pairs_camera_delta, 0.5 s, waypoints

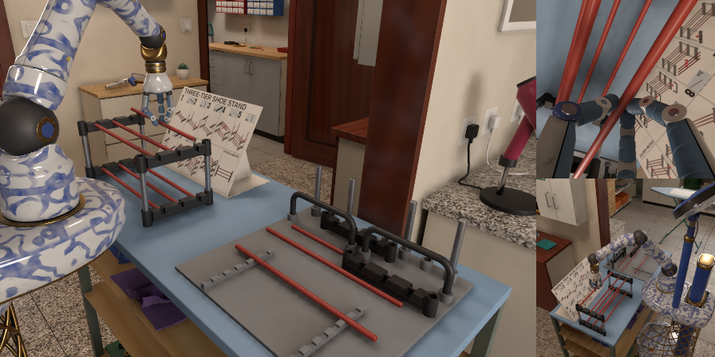R -331 -180 1278, 0 91 40, 77 -25 58, 6, tips 0 -17 146, 7 5 144, -4 5 146. Base. Camera 1366, 2 -92 -40

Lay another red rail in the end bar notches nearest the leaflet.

position x=-2 y=+2 z=-4 rotation rx=+0.2 ry=-0.8 rz=+0.0 grip=-6 thumb thumb_x=+0 thumb_y=+15 thumb_z=-8 index index_x=-13 index_y=-8 index_z=-9 middle middle_x=+15 middle_y=-13 middle_z=-12 | base forward=+0 left=+0 turn_left=+0.0
